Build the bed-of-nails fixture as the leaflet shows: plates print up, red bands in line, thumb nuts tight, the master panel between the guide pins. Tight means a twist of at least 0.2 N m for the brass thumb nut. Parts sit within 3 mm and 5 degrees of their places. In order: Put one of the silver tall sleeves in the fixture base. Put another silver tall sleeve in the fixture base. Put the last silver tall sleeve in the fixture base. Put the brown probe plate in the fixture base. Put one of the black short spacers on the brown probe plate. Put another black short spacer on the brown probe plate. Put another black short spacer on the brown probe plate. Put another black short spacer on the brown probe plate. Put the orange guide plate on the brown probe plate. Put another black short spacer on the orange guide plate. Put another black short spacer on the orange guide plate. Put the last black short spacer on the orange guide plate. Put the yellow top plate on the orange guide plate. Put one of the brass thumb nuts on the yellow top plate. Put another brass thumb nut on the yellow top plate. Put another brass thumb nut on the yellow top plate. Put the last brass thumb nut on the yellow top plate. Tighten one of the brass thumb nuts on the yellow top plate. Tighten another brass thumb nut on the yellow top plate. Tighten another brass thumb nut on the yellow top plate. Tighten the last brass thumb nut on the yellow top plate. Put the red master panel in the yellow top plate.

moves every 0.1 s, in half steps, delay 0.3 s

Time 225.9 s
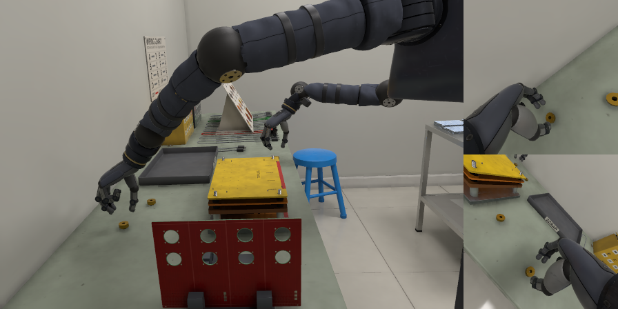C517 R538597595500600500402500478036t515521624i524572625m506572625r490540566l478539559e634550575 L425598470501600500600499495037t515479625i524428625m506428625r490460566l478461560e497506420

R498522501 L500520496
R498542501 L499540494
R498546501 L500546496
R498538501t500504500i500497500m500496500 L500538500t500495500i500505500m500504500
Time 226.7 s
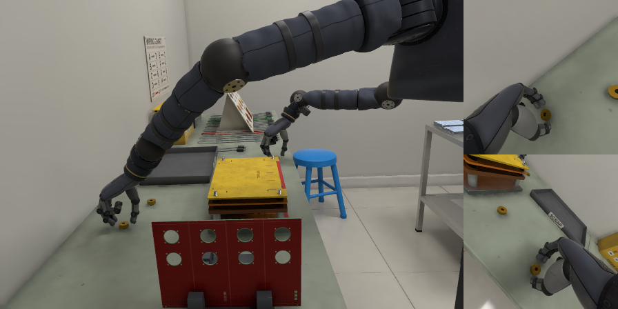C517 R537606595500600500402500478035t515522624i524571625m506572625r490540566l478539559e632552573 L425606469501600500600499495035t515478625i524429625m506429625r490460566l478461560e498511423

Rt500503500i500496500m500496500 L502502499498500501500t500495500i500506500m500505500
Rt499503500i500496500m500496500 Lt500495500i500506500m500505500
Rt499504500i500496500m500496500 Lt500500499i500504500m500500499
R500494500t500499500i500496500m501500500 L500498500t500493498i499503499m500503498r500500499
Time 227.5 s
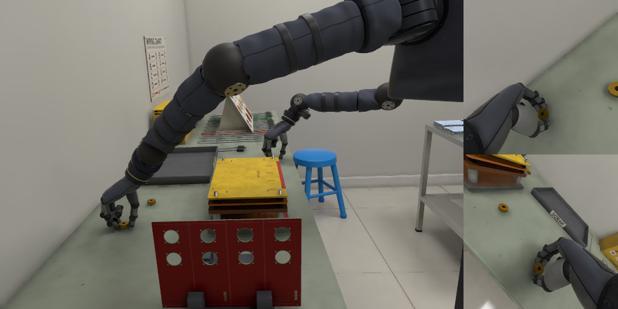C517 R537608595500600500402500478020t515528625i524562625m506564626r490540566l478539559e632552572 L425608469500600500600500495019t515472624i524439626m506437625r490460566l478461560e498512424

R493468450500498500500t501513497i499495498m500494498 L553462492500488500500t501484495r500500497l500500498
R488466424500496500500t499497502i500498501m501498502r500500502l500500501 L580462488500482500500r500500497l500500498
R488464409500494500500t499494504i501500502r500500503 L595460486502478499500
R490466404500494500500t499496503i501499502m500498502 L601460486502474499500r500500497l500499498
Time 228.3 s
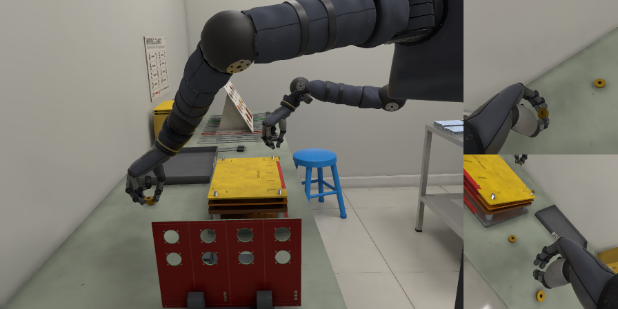C517 R534590574500600500403500474006t515536625i524556626m507557625r490540566l479539559e634553571 L447589465499600501599501513016t515469624i525439626m506437625r490460559l479460554e501500404

R489470402500492500500t501510497i498494498m499495498r500500498l500500499 L601470486499474498500r499499499l500499498
R487470403500494500500t501515494i498492497m499492496r500500497l501500497 L596474485498478496500
R486474405500494500500t501508497i499496498m499496498r500500497 L572490490498486496500
R487480412t500503499i500498499m500498499r500500497l501501497e468496477 L544504496499494498500r500498499e496500506
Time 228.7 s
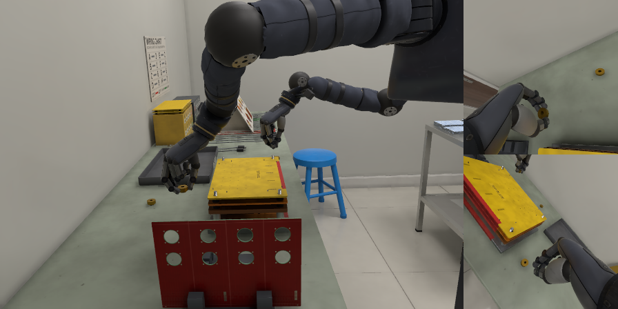C517 R531584553500600500405500469000t515541625i524551626m507551626r490540566l479539560e630556566 L469582462499600501594501535016t515469624i525439626m506437625r491459557l478459552e503498399

R489492437500498500500r500500497l500500498e478488495 L521506497499498498500
R494502463l500501498e489494500 L506502499
R500506485i499498499r500501498
hold
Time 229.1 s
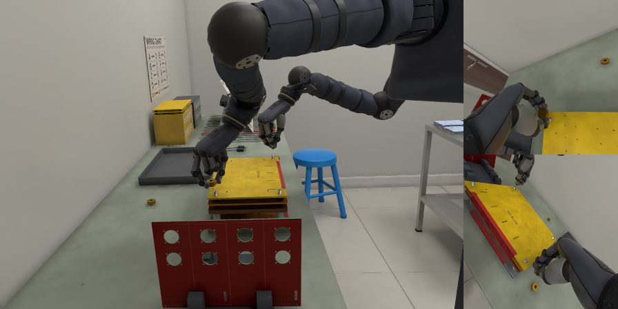C517 R528578532500600500406500465000t515542624i524550625m506550625r490540563l479539556e622557561 L485579460499600501589500545016t515469624i525439626m506437625r490458556l478458551e503498398

hold
hold
hold
hold
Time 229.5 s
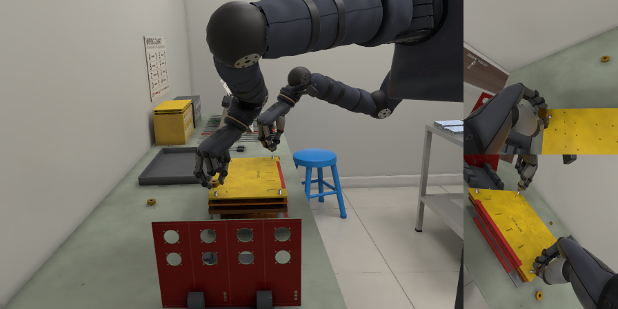C517 R528579527500600500406500465000t515542624i524550625m506550625r490541560l479540554e621556560 L486579460500600500589500545016t515469624i525439626m506437625r490457556l478458551e503498398

R501502502
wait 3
L501506502
L503514503498500501500
L503516501
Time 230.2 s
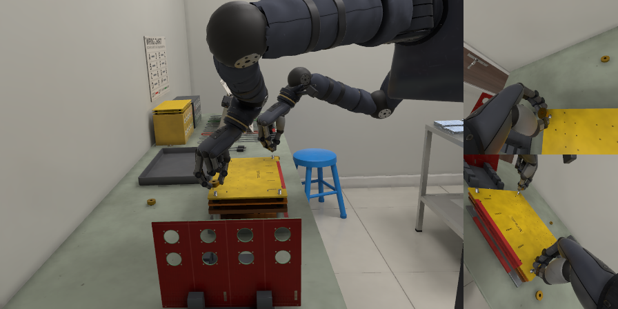C517 R528579527500600500406500465000t515542624i524550625m506550625r490541560l479540554e621557560 L486579460500600500589500545016t515469624i525439626m506437625r490457556l478458551e503498398

L500514500
L500512500
L502512499
Rm500499500 L500508500
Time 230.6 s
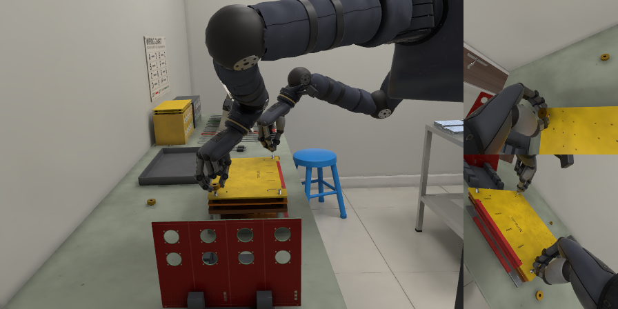C517 R528579527500600500406500465000t515542624i524550625m506550625r490541560l479540554e621557560 L486581460500600500589500545016t515469624i525439626m506437625r490457556l478458551e503499399

hold
hold
R500494511t500502499i499500500m500500499r500500501l500500501 Lt501492498i499505498m500505498
R503488527t500493500i500508501m500509500r500500502l500500502 L500500500t500499500i500500501m500501500
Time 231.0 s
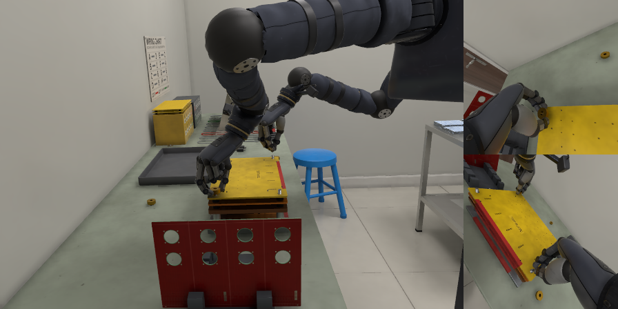C517 R528579527500600500406500465000t515542624i524550625m506550625r490541560l479540554e621556560 L486584460500600499589501545016t515469624i524439625m506437625r490457556l478458551e503500400

R507496556500504500500t500483501i501517501m500516500l500500503 Lt500501500i500498500m500498500
R510510581500510500500t500480500i501519500m500520500r500500502l500500502 L501496502t500502500i500497500m500497500
R514520595500514500500i500514499r500500502l500500502 L501480502t500503500i500496500m500496500
R515524596500516500500t500493500 L499462503t500499500i500501500m500501500
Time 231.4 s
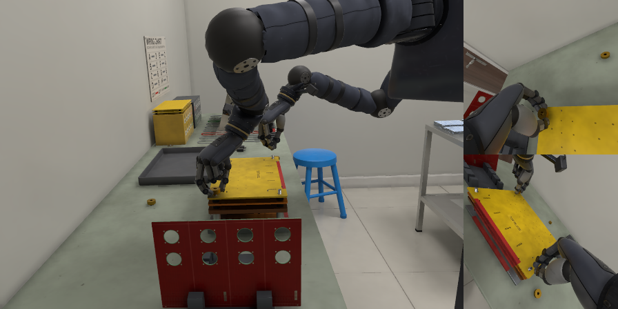C517 R528578530500600500406500465000t515541624i523552626m506553625r490541561l479540555e622556562 L486584460500600500589501545018t515471624i525439625m506437625r490457556l478458551e503500400

R515526596500516500500r500500502 L492466506t500506500i500492500m500494500r500501502l500501501
R515526596500516500500r500500502l500499501 L482480514500502500500m500494500r500503503l501503503
R513528597500518500500 L461498535500512500500i499493500r500501505l500501504
R511528598500518500500 L439512554500520500500r500501503l500501503e483498540
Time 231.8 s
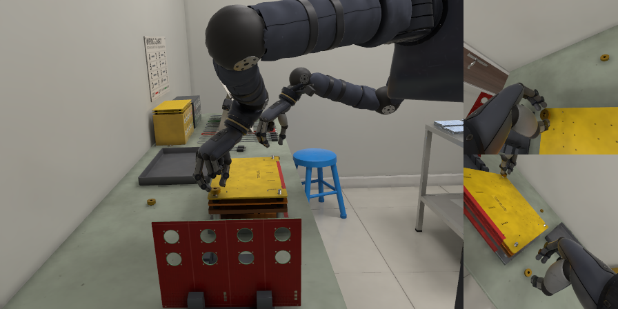C517 R531581550500600500403500474035t515522624i524571625m506572625r490541564l478540558e629554568 L486579460500600500589500545024t515473624i525435626m506434626r490457556l478458551e503499399

R513528597500516500500l501499501 L429522562500526500500r500500502l500501506e481496546
R512528595500516500500 L427524563500530500500r500499504
R512530591500514500500 L428526560500532500500r500500504l501500504
R513532584502510499500 L428528560501534502500r500500503
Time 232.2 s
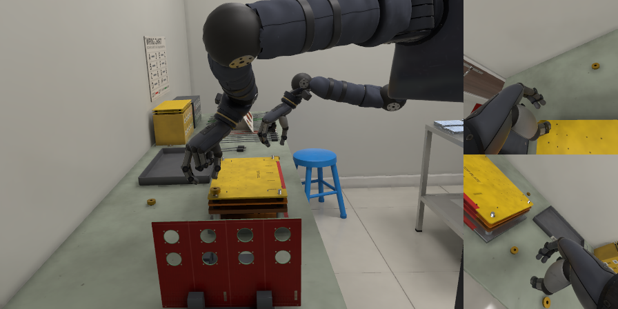C517 R534587571500600500401500487036t515521625i524572625m506573625r490541565l478539559e635553572 L478578467500600499593500538035t515478624i524428626m506428626r490459560l478460554e501498403

R509530559503506501500 L427528563501536502500
R503526531501504502500 L427528563502536499500r500501501e490510555
R502516510 L427528563502534499500e491510559
L428528560501532502500r500501501e494518564
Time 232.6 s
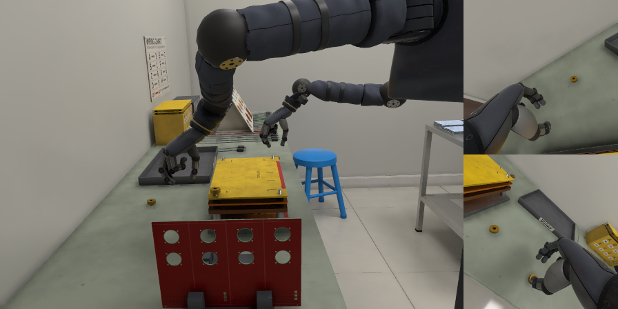C517 R537594591501600500400501497036t515521625i524572625m506573625r490541566l479539560e637550575 L462584481500600499599500515036t515479624i524428626m506428626r490459564l479461559e498500414

L432534559501528502500e498526569
L437534555501522502500e503530571
L455532537501514502500e506530557
R500500500 L476526520
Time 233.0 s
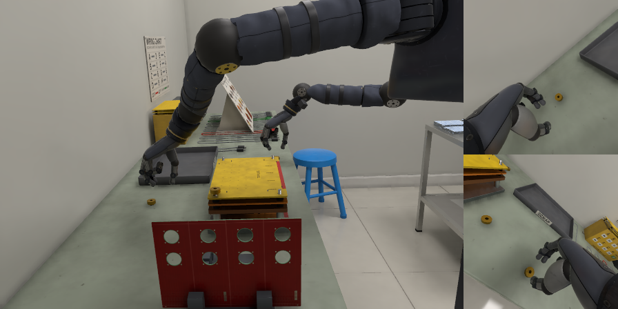C517 R537598595500600500400500498036t515521625i524572625m506573625r490541566l479539560e637551575 L446590495501600499599499489036t515479624i524428626m506428626r490460565l479461560e496503427

L492516506
hold
hold
hold
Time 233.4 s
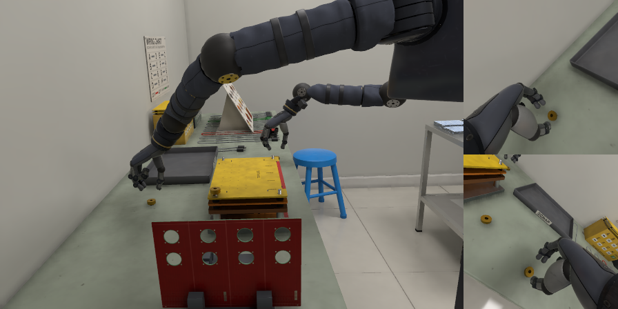C517 R537598596500600500400500498036t515521625i524572625m506573625r490541566l479539560e637550575 L436597504501600499598499478036t515479624i524428626m506428626r490460566l479461560e497508439

hold
hold
hold
hold
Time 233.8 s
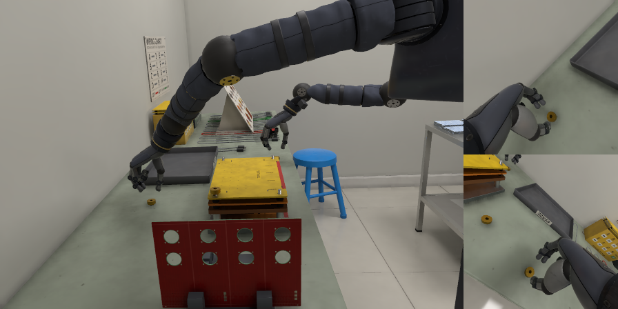C517 R537598595500600500400500498036t515521625i524572625m506573625r490541566l479539560e637551575 L436598504500600499598500478036t515479624i524428626m506428626r490460566l479461560e497509440

hold
R502520499 L499520498
R504538498 L499538498503500501500
R504544498 L500542500
R500536500 L500536500
R500526500 L501526502
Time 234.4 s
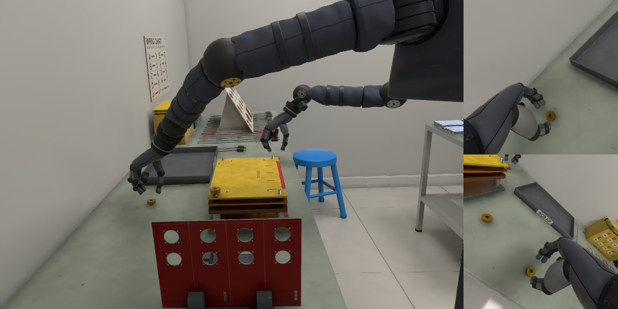C517 R538601595500600500400500498036t515521625i524572625m506573625r490541566l479539560e637551575 L436601504500600499598500478036t515479624i524428626m506428626r490460566l479461560e498510440

R500516500 L500516500
hold
hold
Rt500505499i500497500m500496500 L500502500t500496500i500505500m500505500
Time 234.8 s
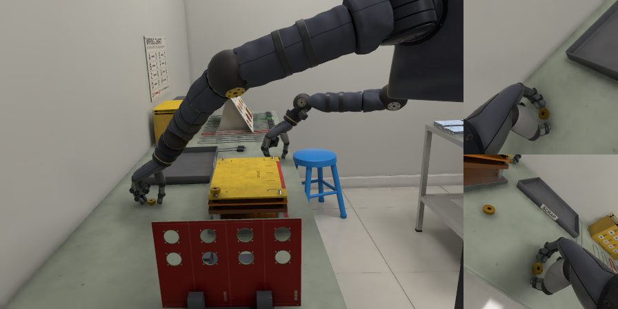C517 R538608595500600500400500498036t515521625i524572625m506573625r490541566l479539560e637553573 L436608504500600500598500478036t515479624i524428626m506428626r490460566l479461560e499516443

Rt500506499i500496500 Lt500495500i500506500
Rt500505500m500496500 Li500507500m500505500
Rt500503500i500496500m500496500 Lt500495500i500507500m500506500
Rt500503500i500496500m500496500 Li500507500m500505500
Rt500504500i500496500m500496500 Lt500496500i500507499m500506500
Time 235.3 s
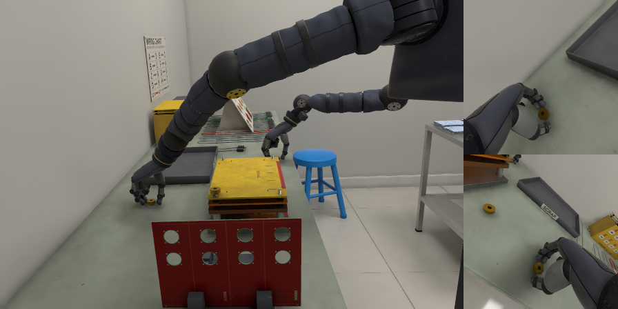C517 R538608595500600500400500498030t515525624i524570625m506570625r490541566l479539560e636553572 L435608504500600501598501478030t515476624i524432626m506431626r490460566l479461560e500516443

Ri500496500m500495500 Lt500501500i500508499m500506500
Rt500499500i500496500m500495500 Lt500497499i499504499m500502499
Ri500496500m500501500 Lt501489497i499505498m500503497r500499499l500500499
R500502500i500496500 Lt502481495i498506498m499505497r500500497l500500497
